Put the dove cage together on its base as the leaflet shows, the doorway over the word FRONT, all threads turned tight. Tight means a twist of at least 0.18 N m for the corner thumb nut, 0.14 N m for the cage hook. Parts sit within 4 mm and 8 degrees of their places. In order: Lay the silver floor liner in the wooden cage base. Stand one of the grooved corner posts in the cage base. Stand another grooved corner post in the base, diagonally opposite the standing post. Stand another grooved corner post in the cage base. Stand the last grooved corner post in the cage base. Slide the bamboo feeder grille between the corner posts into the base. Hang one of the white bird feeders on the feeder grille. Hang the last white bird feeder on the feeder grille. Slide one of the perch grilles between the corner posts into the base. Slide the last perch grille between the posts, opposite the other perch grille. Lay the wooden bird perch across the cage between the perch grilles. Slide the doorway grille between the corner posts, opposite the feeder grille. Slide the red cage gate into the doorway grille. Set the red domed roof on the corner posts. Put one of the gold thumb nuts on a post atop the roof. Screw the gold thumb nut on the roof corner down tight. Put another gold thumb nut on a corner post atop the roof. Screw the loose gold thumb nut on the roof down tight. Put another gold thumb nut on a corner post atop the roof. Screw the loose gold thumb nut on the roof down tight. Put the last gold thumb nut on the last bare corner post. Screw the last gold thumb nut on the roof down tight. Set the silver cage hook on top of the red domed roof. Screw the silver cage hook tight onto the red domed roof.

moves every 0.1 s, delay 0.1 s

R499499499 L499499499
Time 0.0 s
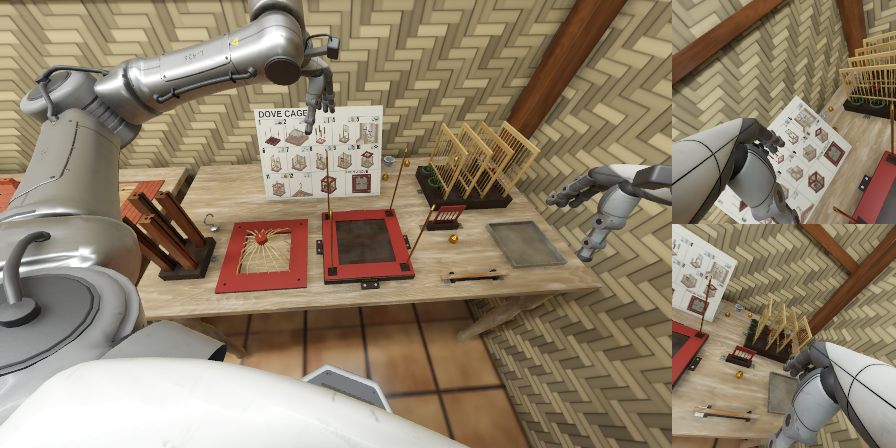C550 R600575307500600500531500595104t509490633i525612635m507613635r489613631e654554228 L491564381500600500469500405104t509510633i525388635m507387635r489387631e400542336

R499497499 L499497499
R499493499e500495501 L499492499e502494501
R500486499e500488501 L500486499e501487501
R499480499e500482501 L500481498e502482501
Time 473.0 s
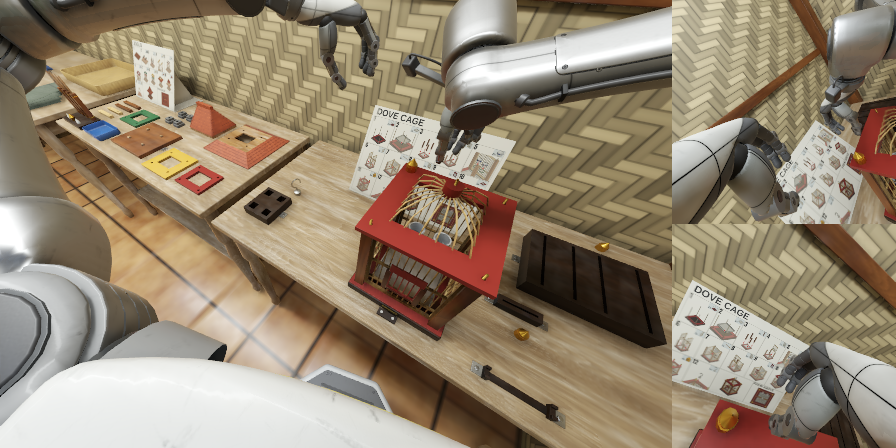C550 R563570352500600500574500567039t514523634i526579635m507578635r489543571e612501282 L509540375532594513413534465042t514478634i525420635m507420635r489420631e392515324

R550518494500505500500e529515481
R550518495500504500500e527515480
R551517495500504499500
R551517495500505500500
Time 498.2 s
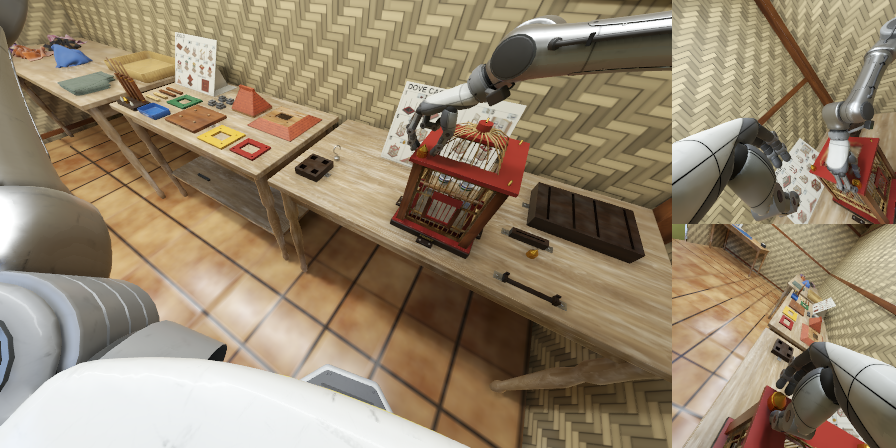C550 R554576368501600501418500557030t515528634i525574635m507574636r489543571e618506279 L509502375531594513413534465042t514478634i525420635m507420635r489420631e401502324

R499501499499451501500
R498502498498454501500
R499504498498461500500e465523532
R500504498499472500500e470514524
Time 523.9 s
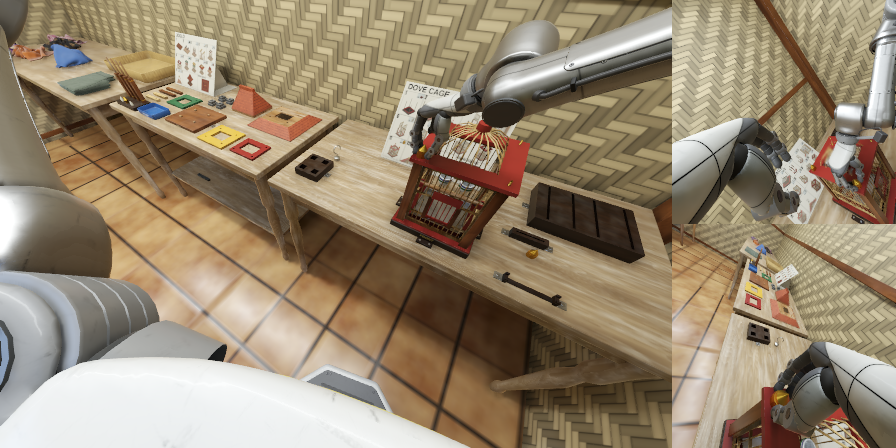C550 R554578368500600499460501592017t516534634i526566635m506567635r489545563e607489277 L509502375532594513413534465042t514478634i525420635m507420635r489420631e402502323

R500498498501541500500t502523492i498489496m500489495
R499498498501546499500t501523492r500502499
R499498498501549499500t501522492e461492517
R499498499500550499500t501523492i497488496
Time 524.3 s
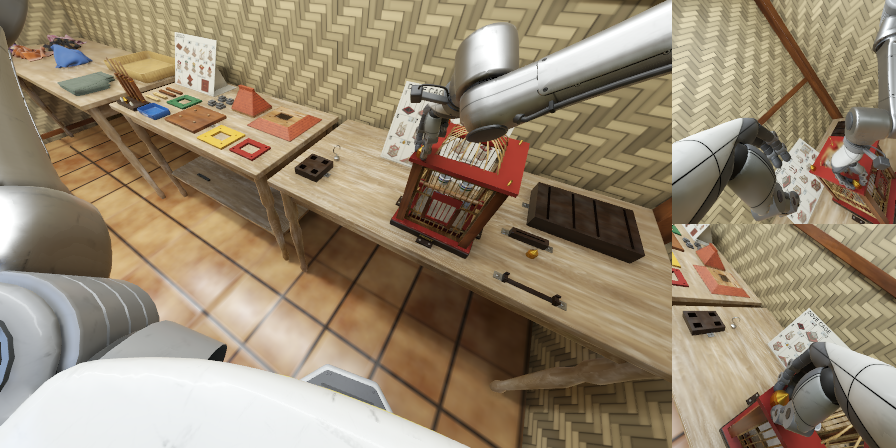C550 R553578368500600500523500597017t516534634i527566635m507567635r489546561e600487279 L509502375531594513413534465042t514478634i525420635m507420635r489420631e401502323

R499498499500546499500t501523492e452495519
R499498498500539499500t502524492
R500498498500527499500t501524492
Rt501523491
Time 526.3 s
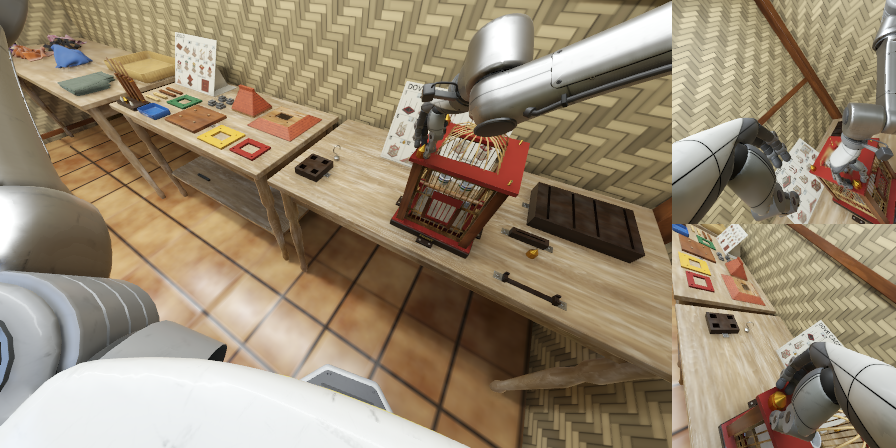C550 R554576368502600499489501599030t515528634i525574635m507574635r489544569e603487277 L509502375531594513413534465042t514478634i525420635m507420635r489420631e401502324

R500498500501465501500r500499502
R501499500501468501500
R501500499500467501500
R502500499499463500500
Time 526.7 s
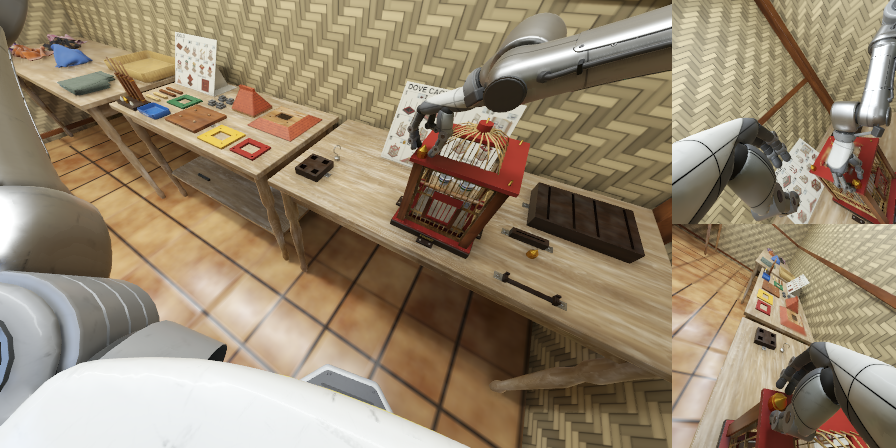C550 R554576368501600501440500580031t515527634i525574635m507574635r489543571e611493277 L509502375532594513413534465042t514478634i525420635m507420635r489420631e402502324

R502499499499458500500
R501499498499454501500e501552527
R500501498499452501500
R499502498499453501500
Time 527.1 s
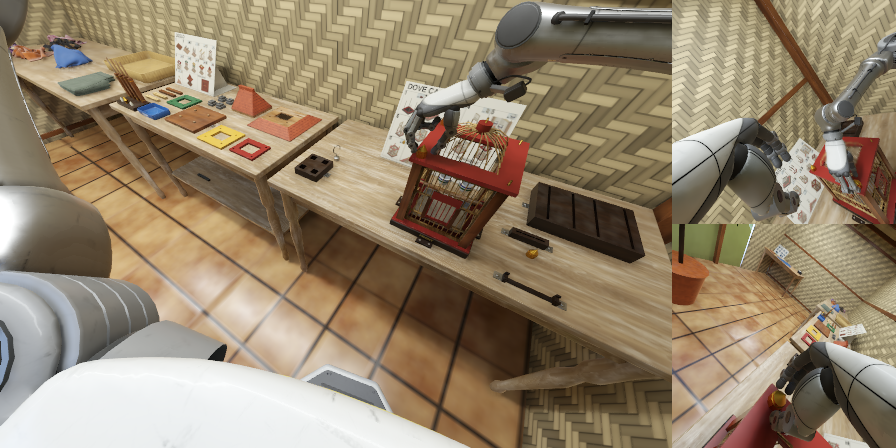C550 R554576368501600502404500527031t515527634i525574635m507574635r489543571e618515284 L509502375531594513413534465042t514478634i525420635m507420635r489420631e401503323

R499504499498460500500e466527532
R499504499498471500500e468514524
R499502498499485500500
hold
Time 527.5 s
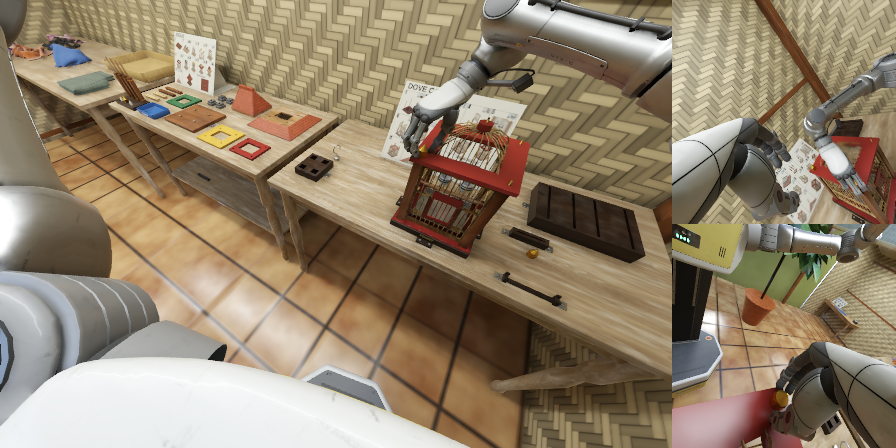C550 R554578368499600501403499476031t515527634i525574635m507574635r489543571e608526295 L509502375532594513413534465042t514478634i525420635m507420635r489420631e402502323

R501499497
hold
hold
R500499499500501499500
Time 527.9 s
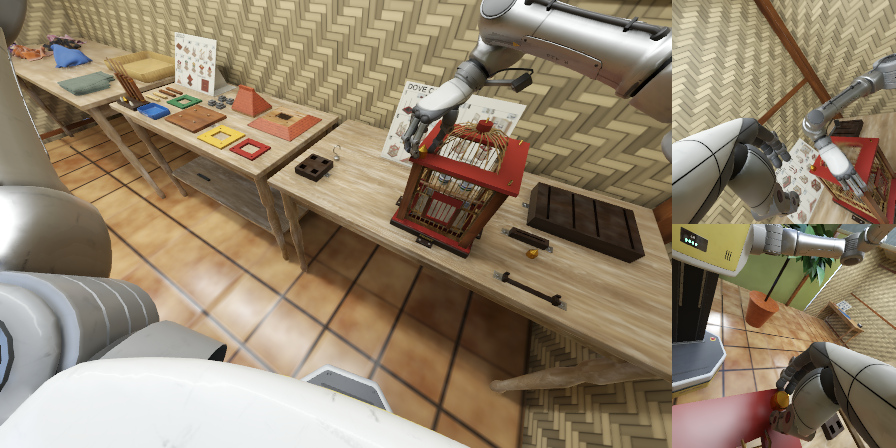C550 R554578368499600500403499474031t515527634i525574635m507574635r489543571e607527296 L509502375532594513413534465042t514478634i525420635m507420635r489420631e401502323

R501499499500502499500t501504500i500496500m500496500
R501499498500504500500t501507500i500493500m500493500
R500499498500506500500t501509500i500491500m500490500
R501499498500512500500t500506499i500497499m500497499r500500499
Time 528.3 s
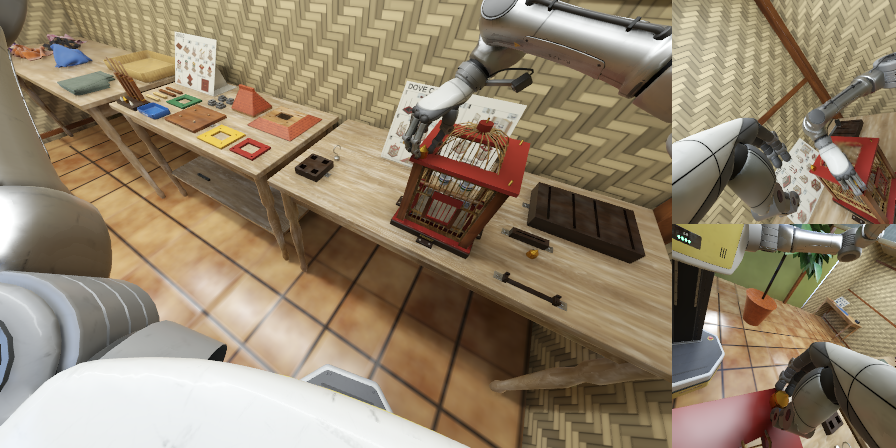C550 R554578368500600500402500479021t516532634i525569635m507569635r489543571e607526296 L509502375532594513413534465042t514478634i525420635m507420635r489420631e401502323

R501499498500519500500t501517494i499493497m500494497r500500497
R501499498501532500500t503528488i498488495m499490494e523487480
R501499497501544500500t503529488i498486495m499489494r500500497e525473472
R500498497501549501500t503528489i497484495m499488495r500500497
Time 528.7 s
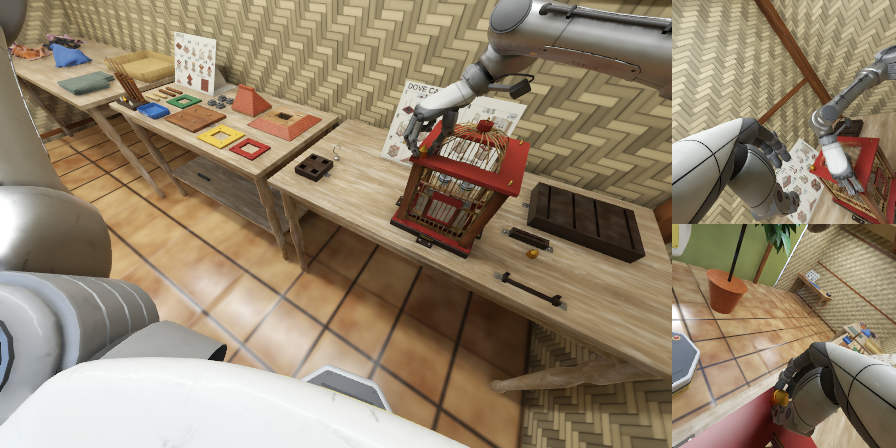C550 R554578368501600500401501517016t516535633i526569635m507567634r489543569e614523290 L509502375532594513413534465042t514478634i525420635m507420635r489420631e401502323

R499498497501548501500t502528489r500500497e502453475
R499498497501543501500t502528489r500500497
R499498498501538500500t503528488r500501497
R499498498501533500500t502528488r500501497
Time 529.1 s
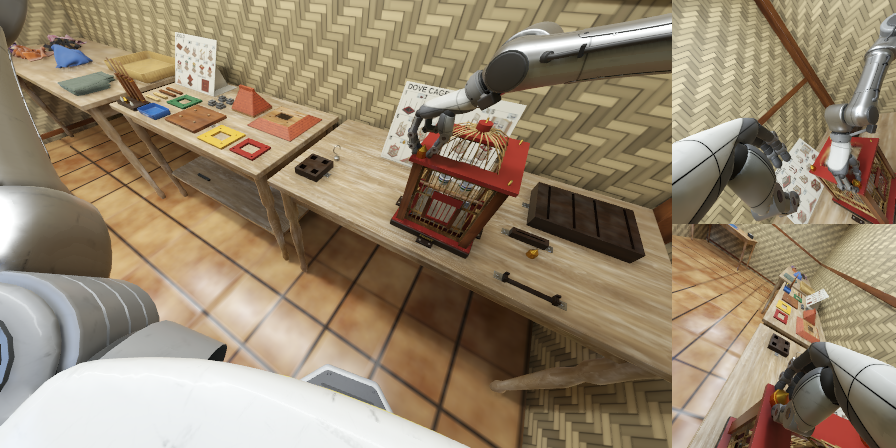C550 R554578368500600499434501575016t516535633i525568635m506566634r489543565e616503279 L509502375532594513413534465042t514478634i525420635m507420635r489420631e401502323

R499498497501531500500t502527489m500490496r500501497e474469496
R499499497501533500500t502527489e493495502
R499499498501537500500t502526490r500501498
R499499498501543500500t502525490i498485495
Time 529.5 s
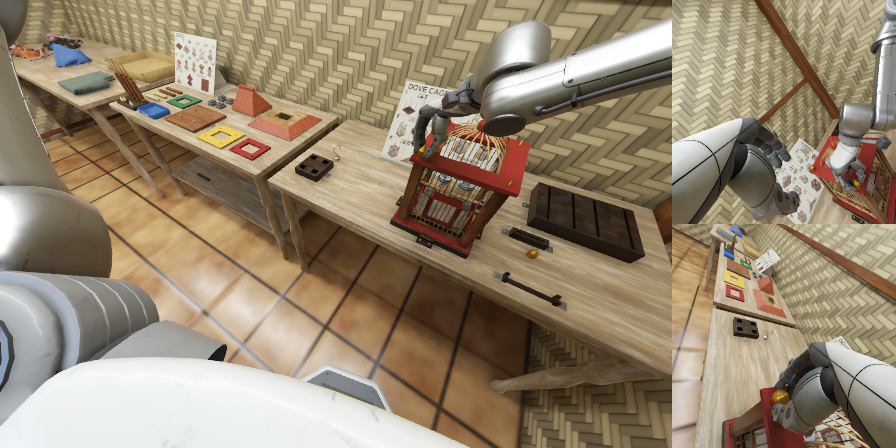C550 R554578368500600499478501598016t516535633i525568635m506566634r489545561e608490276 L509502375532594513413534465042t514478634i525420635m507420635r489420631e402502323

R498498498500548499500t501525491r499502499
R498498499500549499500t501524491m500490496e457491519
R499499499500549499500t501524491
R499498499500544499500t501524491i498486495m500491496
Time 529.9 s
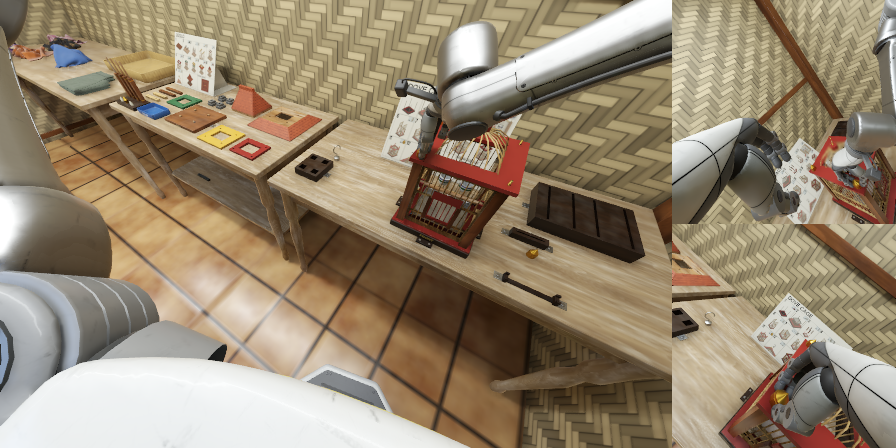C550 R554578368499600500547501588016t516535634i526568635m506566634r489547560e597487282 L509502375531594513413534465042t514478634i525420635m507420635r489420631e402502323

R499498499500535499500t501524491e461499517
R499498499500521499500t501524491
Rt501524491
Rt501523491
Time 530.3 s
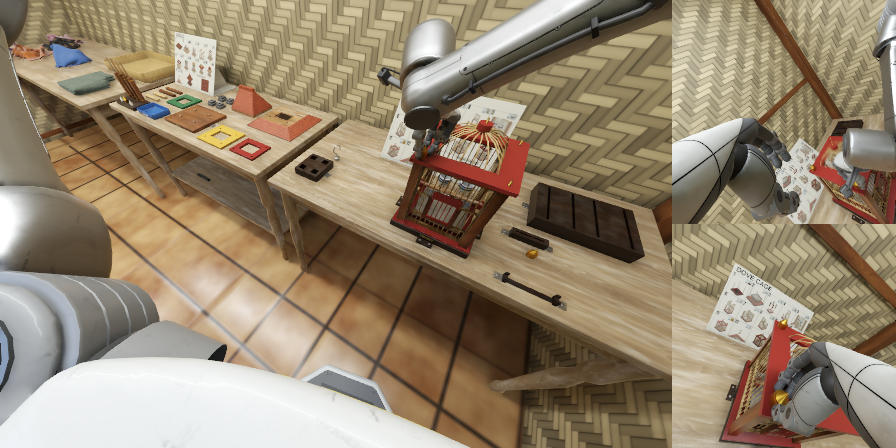C550 R554578368500600500580501560016t516535633i526568635m507566634r488547560e583486287 L509502375532594513413534465042t514478634i525420635m507420635r489420631e402502323

R500498499500500499500t501523491
Rt500520493i498488496m500493497
Rt500517494i498490496m500494497
Rt500515495i498491497m500495498
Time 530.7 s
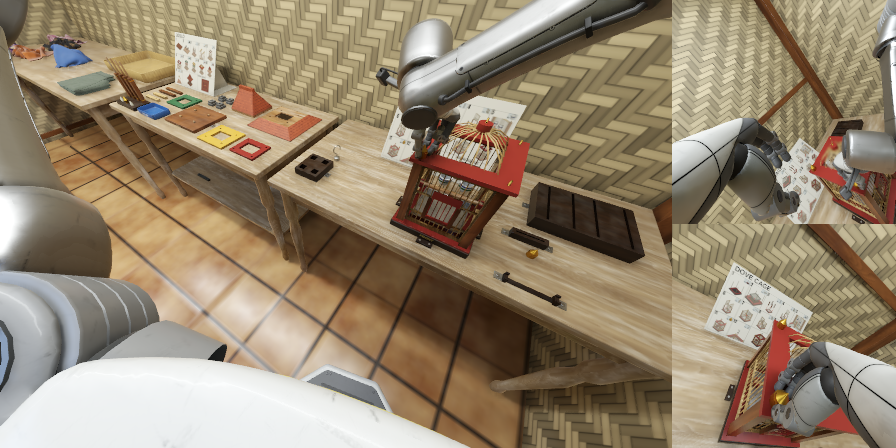C550 R554578368501600500580500560016t516535633i526568635m507567635r488547560e582486288 L509502375532594513413534465042t514478634i525420635m507420635r489420631e402502323

Rt500506498i499496499m500498499
R500498499500498500500t500499500i500499500m500499500
R500498499500496500500i500501500m500501500
R500498499500495500500
R500498498500490501500t500500499i500501500
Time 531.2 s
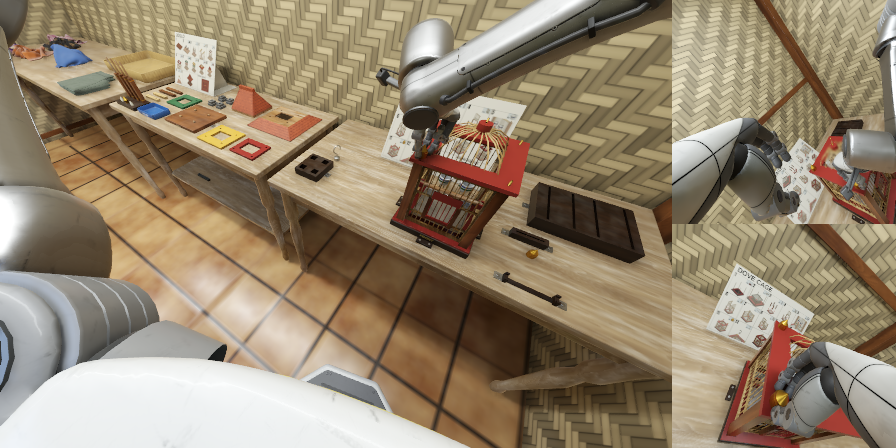C550 R553578368501600499578500563020t516533634i526570635m507568635r488547560e582486288 L509502375532594513413534465042t514478634i525420635m507420635r489420631e402502323

R501496498500482501500t500498500i500502500m500502500
R502495498500470500500t499496500i500504500m500504499
R502495498500459500500e540505484
R502497498500453501500i500501500r500499501e543509483
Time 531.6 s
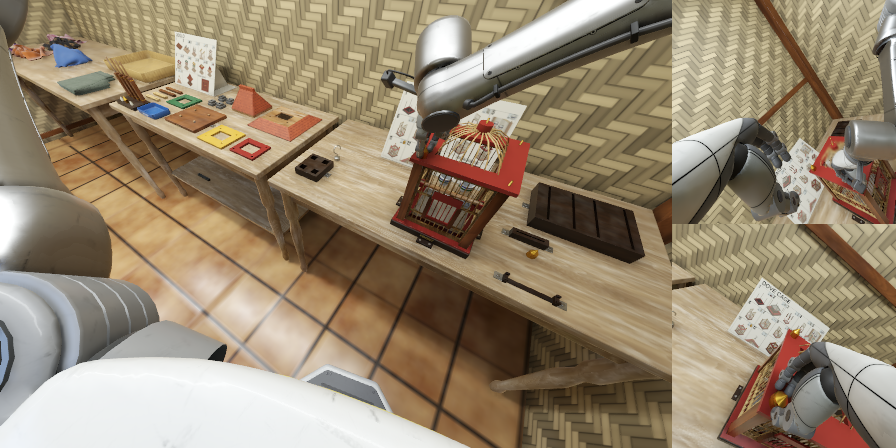C550 R554577368501600499557500582024t515531633i526572635m507571635r488547560e591486284 L509502375532594513413534465042t514478634i525420635m507420635r489420631e402502323

R502499498500452502500t500498501m500501501r500498505
R502499498501454502500r501497507e532513488
R502500499501458501500r501498507
R501499499500462501500r500499506
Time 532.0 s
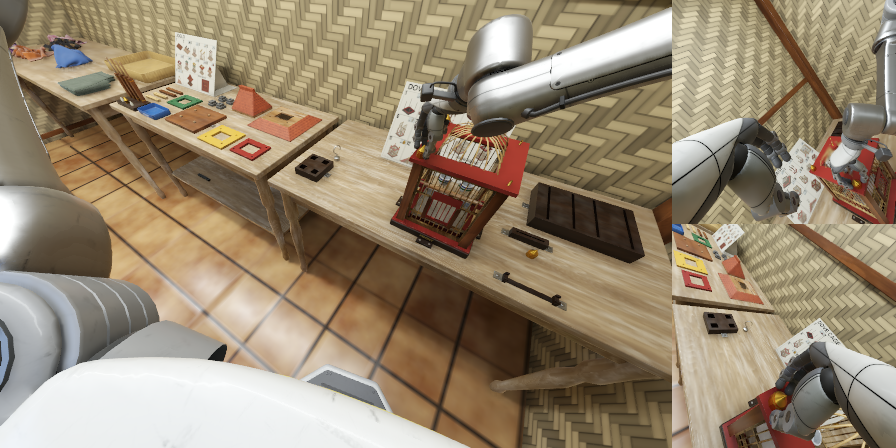C550 R553576368501600499490501600029t515528634i526573635m507574635r489544565e606490277 L509502375532594513413534465042t514478634i525420635m507420635r489420631e401502324

R500499499500466501500r500500504
R501499500500468501500
R502499499500466501500
R502500499500462501500
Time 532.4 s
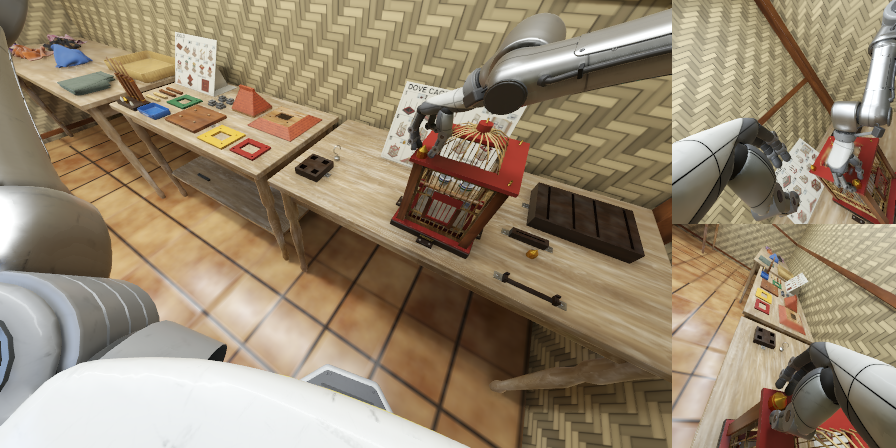C550 R554576368501600500441500581029t515528634i526573635m507573635r489544571e614496277 L509502375532594513413534465042t514478634i525420635m507420635r489420631e402502324

R502500499499457500500
R500500498499453500500e492547530
R499501498499452501500
R498502498499457500500
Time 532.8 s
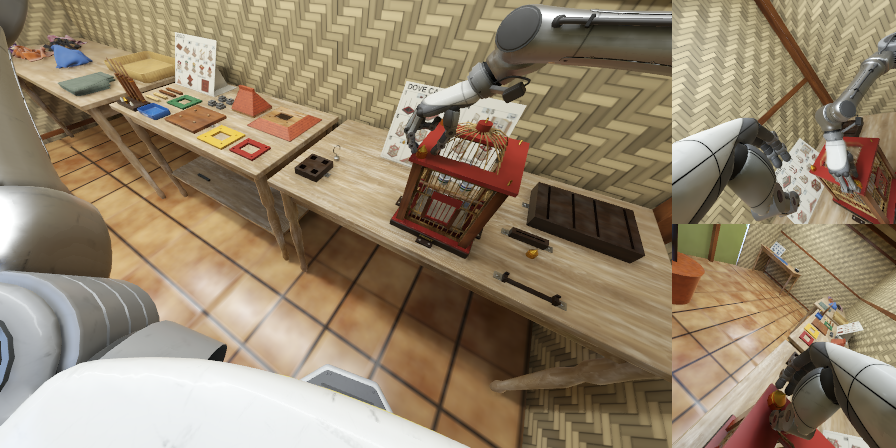C550 R554576368501600502405500530029t515528634i526573635m507573635r489544571e618517285 L509502375531594513413534465042t514478634i525420635m507420635r489420631e401502323

R499505498498463500500
R500504498498476500500e473513521
hold
hold
